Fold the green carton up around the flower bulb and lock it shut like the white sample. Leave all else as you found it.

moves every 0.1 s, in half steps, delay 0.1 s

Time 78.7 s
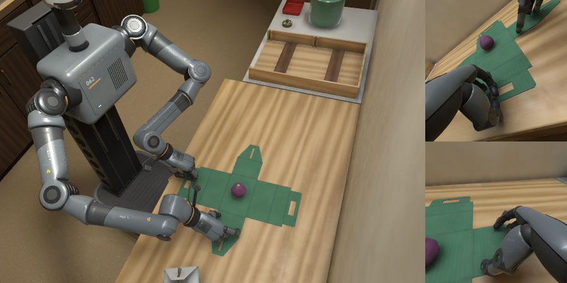C551 R489772381540581542566507425045t519504622i527588623m506544575r487540567e366720386 L451777433500600500401500515000t518465607i525442608m506456567r487459559e468724518

L506506503503500503500
Rt494500499 L507498501503500508500t502486493m500499498r500499498
Rt493499499 L507488501506498517500
L508472500508498524500t502485493i499513493r500499499
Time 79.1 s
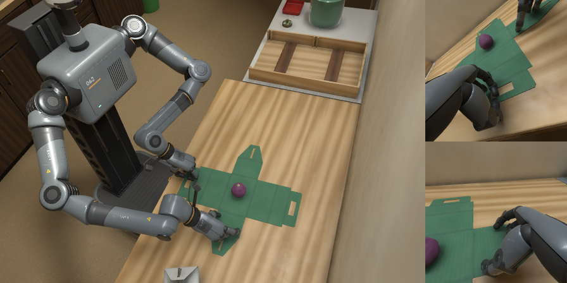C551 R489772381540581543566507425045t518504622i527588623m506544575r487540567e366720386 L451776433495600502401495515000t517465607i525442608m506455564r487458557e468724518

Ri500500501 L510462498510500528500
L514456497511502532500e513478498
Rt493501500 L515456495511500535500e518466495
L514462494508500529500e520460494
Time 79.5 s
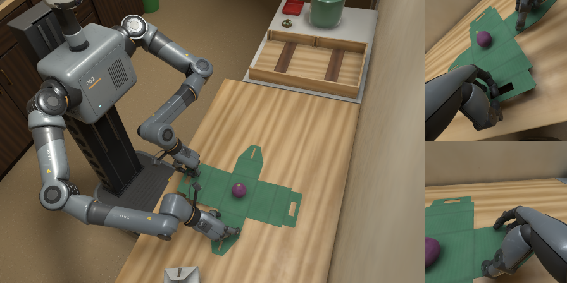C551 R490772381540581542566506425046t517504621i527588623m506544575r487540567e366720386 L453768433474596510405473514000t517464608i525442609m506455564r486458557e470721519

Ri500501500 L514470494507500522500i499514491m500500499e518458495
Re497512506 L513476495506500520500e517460494
Ri500501499 L513476495506500520500e511468494
R497524500 L514478494508500521500e510468493
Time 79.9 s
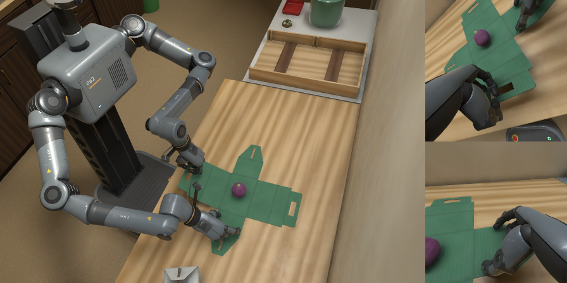C551 R490772381540581543566507425045t517504622i527588623m506544575r487540567e366721386 L455761433458589515411456511000t517464608i525441609m506455563r486458557e474713517

L515478495507500522500e510466493
L517478494507500522500e505476491
L518478495507500522500e501486490
L524474492508500527500e501476482
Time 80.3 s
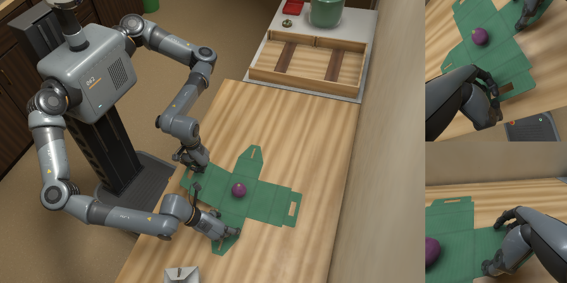C551 R490772381540581543566507425046t517504622i527588623m506544575r487540567e366721386 L457756432444580520419441509000t517464608i525441609m506455563r486458557e475706515

L525474490510502528500e501464479
L510490495503500508500e504476493
Rt493501499 L489514503497500486500
L483524506492500476500
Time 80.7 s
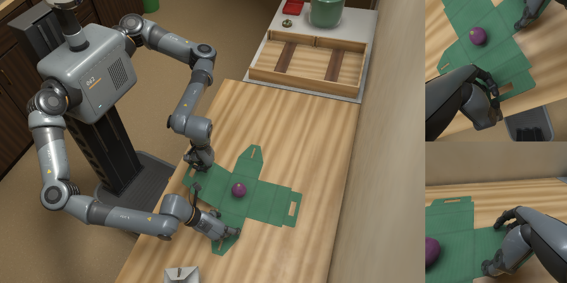C551 R490772381540581543566507425046t517504622i527589623m506544575r487540567e366721386 L460752431436573523426433506000t517464608i525441609m506455563r486458557e475701512

L485524505491500478500
L485524505493498478500
L485524502493500478500
L486524503492500479500
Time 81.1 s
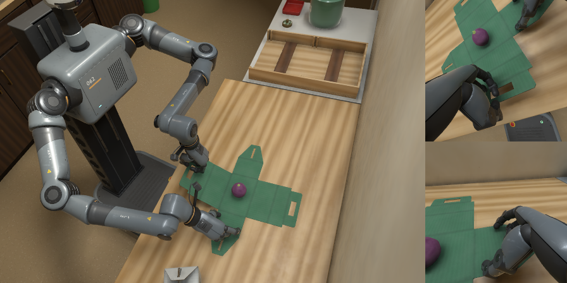C551 R490772382540581543566507425046t517504621i527589622m506544575r487540567e366721386 L456758432449584519416447510000t517464608i525441609m506455563r486458557e476703516

L489524503494500480500
L490524502495500482500
L489526500494500480500
L489532503493500475500
